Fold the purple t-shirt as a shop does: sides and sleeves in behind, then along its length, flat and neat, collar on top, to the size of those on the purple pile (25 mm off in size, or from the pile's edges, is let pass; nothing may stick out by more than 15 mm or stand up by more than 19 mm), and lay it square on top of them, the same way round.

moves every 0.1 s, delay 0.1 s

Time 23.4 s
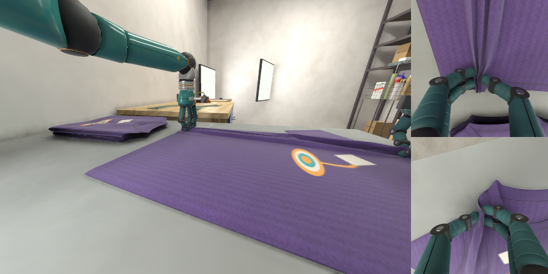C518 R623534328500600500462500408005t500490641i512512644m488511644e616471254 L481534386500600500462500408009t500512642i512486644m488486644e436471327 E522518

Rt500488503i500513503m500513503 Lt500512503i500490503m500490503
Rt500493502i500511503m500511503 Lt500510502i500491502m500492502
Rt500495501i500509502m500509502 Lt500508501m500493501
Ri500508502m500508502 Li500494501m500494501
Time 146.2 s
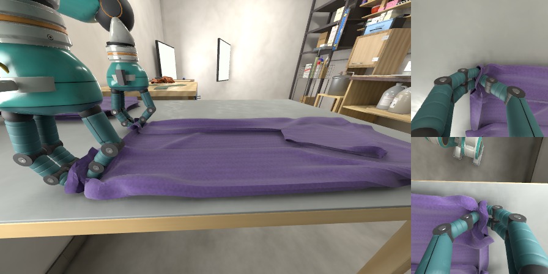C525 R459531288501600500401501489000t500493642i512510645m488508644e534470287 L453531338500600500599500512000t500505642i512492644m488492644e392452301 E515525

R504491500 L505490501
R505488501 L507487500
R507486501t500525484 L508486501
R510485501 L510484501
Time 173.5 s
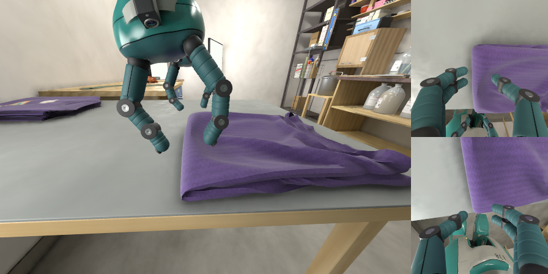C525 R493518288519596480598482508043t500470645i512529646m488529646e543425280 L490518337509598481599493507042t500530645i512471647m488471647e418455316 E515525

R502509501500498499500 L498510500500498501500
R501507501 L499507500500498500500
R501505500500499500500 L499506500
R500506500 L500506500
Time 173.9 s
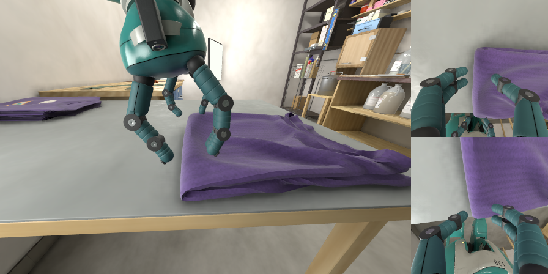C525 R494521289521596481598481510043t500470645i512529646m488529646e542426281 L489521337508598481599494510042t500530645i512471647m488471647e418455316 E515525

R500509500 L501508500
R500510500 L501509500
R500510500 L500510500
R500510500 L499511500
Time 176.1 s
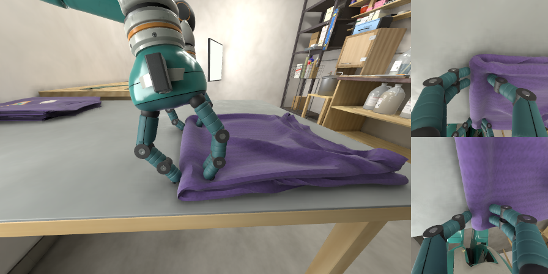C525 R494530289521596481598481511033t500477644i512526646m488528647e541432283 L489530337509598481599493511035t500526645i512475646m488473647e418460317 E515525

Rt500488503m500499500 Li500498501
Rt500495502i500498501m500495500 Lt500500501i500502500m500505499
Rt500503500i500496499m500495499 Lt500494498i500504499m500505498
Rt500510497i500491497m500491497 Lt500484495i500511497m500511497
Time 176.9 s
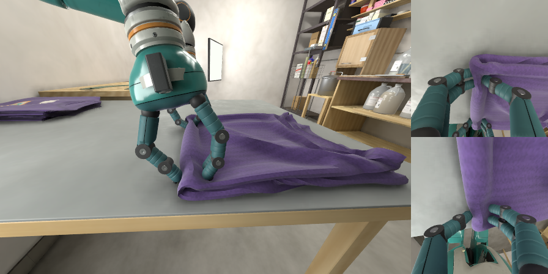C525 R494530289521596481598481511028t500479644i512524646m488523646e541432283 L489530337509598481599493511007t500511640i512486643m488487643e418460317 E515525

Rt500493502 Lt500519506i500487504m500486504
Ri500499501 Lt500516504m500495501
Rt500493502i500499501 Lt500512503m500499500
Rt500497502i500497501m500498500 Lt500502501i500500501m500504499
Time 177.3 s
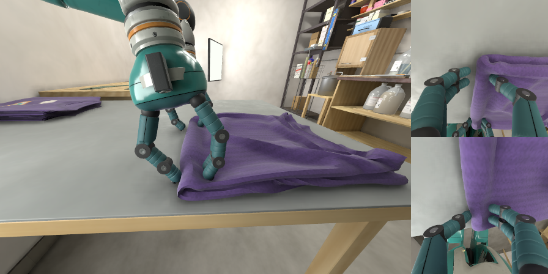C525 R494530289521596481598481511029t500478644i512524646m488523646e541432283 L489530337509598481599493511035t500527646i512476647m488474647e418460317 E515525

Rt500504499i500495499m500495499 Lt500493499i500505499m500505499
Rt500512496i500490497m500490497 Lt500483495i500511497m500510497
Rt500515495i500487496m500488497 Lt500476491i500518494m500515495
Rt500510497i500489498m500492498 Lt500481493m500513496
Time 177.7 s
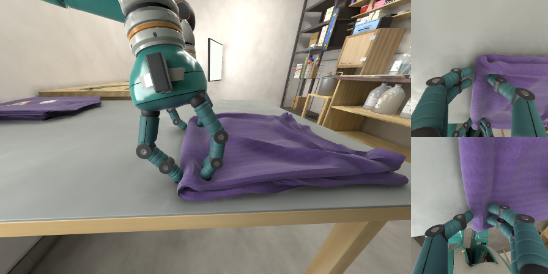C525 R494530289521596481598481511020t500483643i512522646m488518645e541432283 L490530337509598481599493511020t500519644i512482645m488481645e418460317 E515525

Rt500509497i500488497m500491497 Lt500494499i500506499m500505500
Rt500505499i500491498m500493498 Lt500503503i500499502m500498502
Rt500506498i500490498m500492498 Lt500501502i500501501m500499501
Rt500505499 Lt500501502i500501501m500499501
Rt500512495i500486496m500488496 Lt500497500i500505499m500503500
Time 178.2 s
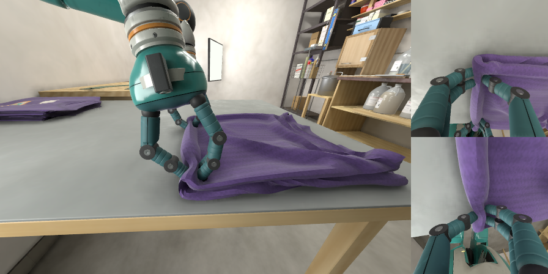C525 R494530289521596481598481511010t500489642i512517645m488515645e541432283 L489530337509598481599493511008t500511642i512487645m488486645e418460317 E515525

Rt500514494i500485495m500486495 Lm500504500
Rt500520489i500480492m500481492 Lt500491497i500509497m500509498
Rt500518491i500481493 Lt500490496i500510496m500509497
R499502499t500521488i500478491m500480491 Lt500482491i500517493m500515494
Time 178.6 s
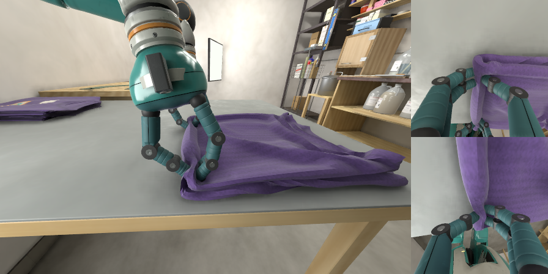C525 R494530289521596481598481511004t500493641i512514644m488512644e541432283 L489530337509598481599493511004t500510643i512488645m488489645e418460317 E515525

Rt500521487i500478491m500479490 Lt500475485i500523489m500521490
Rt500522486i500477490m500478490 Lt500474484i500524488m500521489
L499502500
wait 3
R500502499m500478489 L500501500
R500501499 L500500500
R500498499500500501500 L501498500
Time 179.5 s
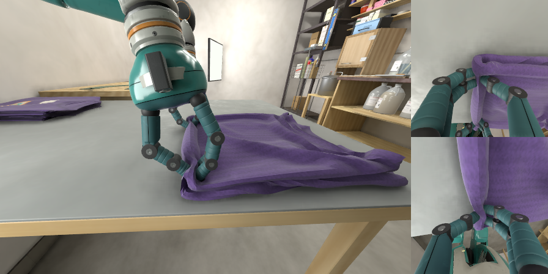C525 R494530289521596481598481511002t500493641i512513644m488512645e541431283 L489530337509598481599493511002t500509642i512489645m488490645e418460317 E515525

R500495499 L501495500
R501492500499500502500 L501491500
R502489500t500521488i500480491m500480491e506491497 L501489500
R502486500t500516492i500484494m500484494 L502486500
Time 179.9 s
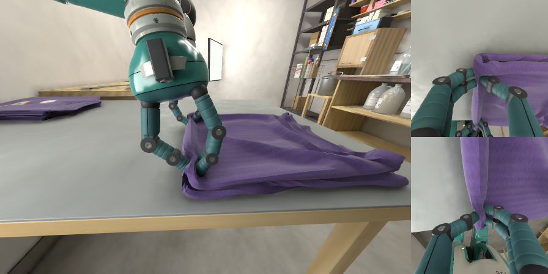C525 R494526289519596481598483511002t500493641i512512645m488511645e543429282 L490526337509598481599493511002t500509642i512489645m488490645e418458317 E515525

R502484500500500501500t500510496i500488496m500489496 L503483500
R503482500500500502500t500508497i500491497m500491497 L503481501
R504480500 L504480501
R504478500i500490496m500490496 L504478500
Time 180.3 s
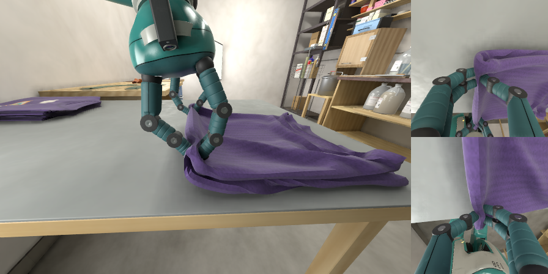C525 R496518289517597481598485511004t500491643i512512645m488511646e547424280 L491518337509598481599493511002t500509642i512489645m488490645e419455316 E515525

R505477501t500510496 L505478500
R505478501500500501500 L505478501e506488500
R506478501 L506478501e507487500
R507478501 L507478501
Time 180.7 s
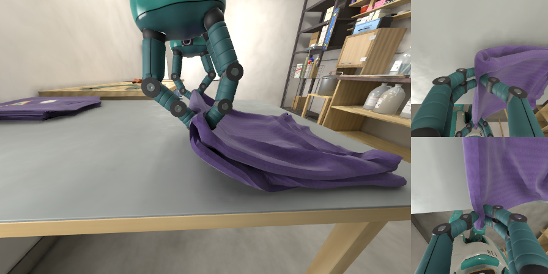C525 R498510289516597481598486511003t500491643i512512645m488511646e550420279 L493510337509598481599493511002t500509642i512489645m488490645e420452316 E515525

R507478501499500500500 L507478501
R506478502 L507477502500500499500
R507478502 L507478502
R507478502e508489492 L507479502500500499500
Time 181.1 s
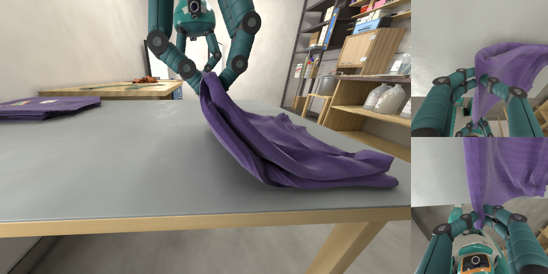C525 R501499289516597480598486511003t500491643i512512645m488511646e556415275 L496499338510598481599492511002t500509642i512489645m488490645e424446316 E515525

R507478502e508488491 L507478501
R507478501 L507477502500500499500
R507478501e512496496 L507478502
R506478502e514501499 L507478502500500499500
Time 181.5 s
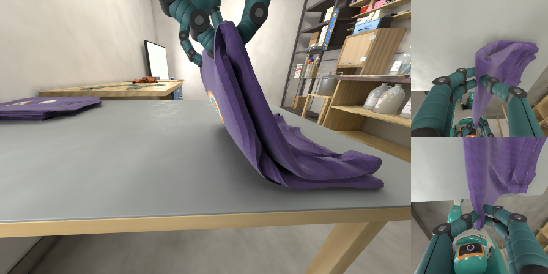C525 R504491290516597481598486511003t500491643i512512645m488511646e558411273 L499491338511598481599491511002t500509642i512489645m488490645e426444316 E515525

R506478503 L506479502
R506478503 L506478502500500499500
R505478503 L505478503
R505478503 L505477503500500499500
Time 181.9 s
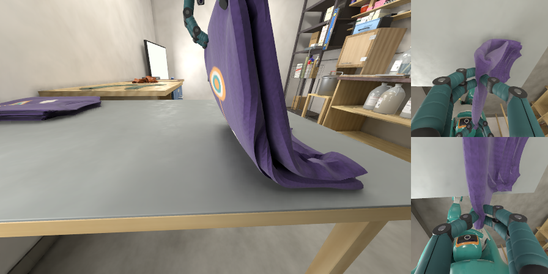C525 R506481291516597480598486511003t500491643i512512645m488511646e563410272 L502481339512597481599490511002t500509642i512489645m488490645e430440316 E515525

R506478504e506497497 L505478504500499498500
R506478504e507502501 L505478504
R506478505500499499500e505501500 L504478505501499499500
R505478505 L504478505501499499500
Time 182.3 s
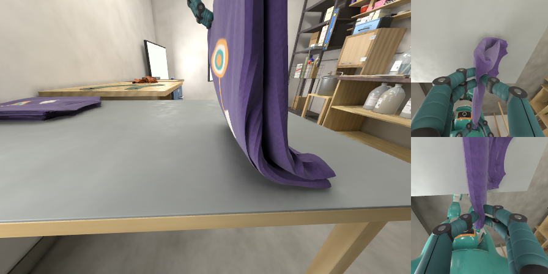C525 R509471293516597480598486511003t500491643i512512645m488511646e566410270 L504471341514597481599488512002t500509642i512489645m488490645e435435315 E515525

R505478505 L504477504500499498500
R505478505500499499500 L504478504
R505478505500499498500 L504478505500499498500
R505478505500499498500 L504478505
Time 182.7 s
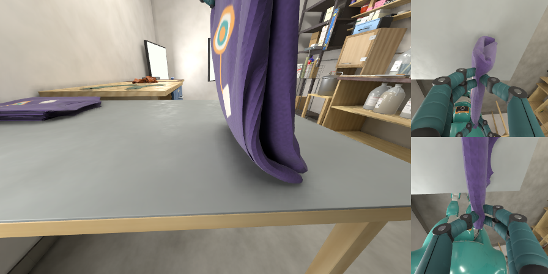C525 R511462295517597481598485512003t500491643i512512645m488511646e566408269 L505462343516597481598486513002t500509642i512489645m488490645e438432314 E515525

R505478504 L503477505501499499500
R505477504500498499500 L503478504501498499500
R506477504500498499500 L503478504500498498500
R506478504500497498500 L502478504500497498500
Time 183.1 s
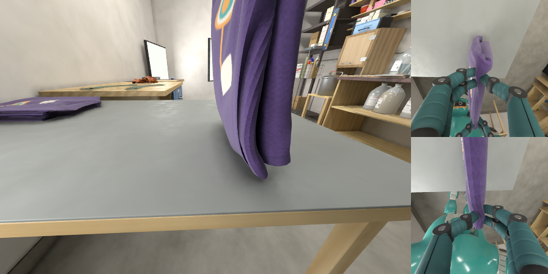C525 R514451297519596481597483515003t500491643i512512645m488511646e564406267 L507451345519597482597483515002t500509642i512489645m488490645e444427312 E515525

R506479505500496498500 L501478503500496499500
R505481504501496499500 L500481502501496499500
R505483503501496499500e495493494 L499483502501496499500
R505486503500497499500e493490491 L499485502500496499500
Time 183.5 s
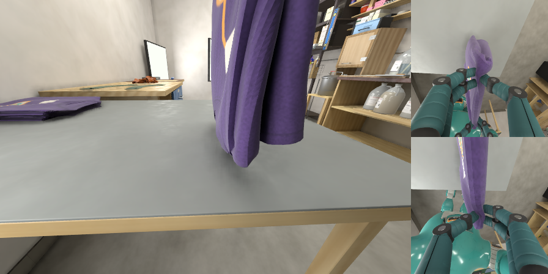C525 R516443299522596483596481520003t500491643i512512645m488511646e562403265 L507443346522596484596481520002t500509642i512489645m488490645e448423310 E515525

R504488503500497499500e492489490 L499488502500497499500
R504490502500497499500e493491490 L499491502500498499500
R503492501500498499500e494493492 L499492501500498499500
R502495501500499499500e496496495 L500494500
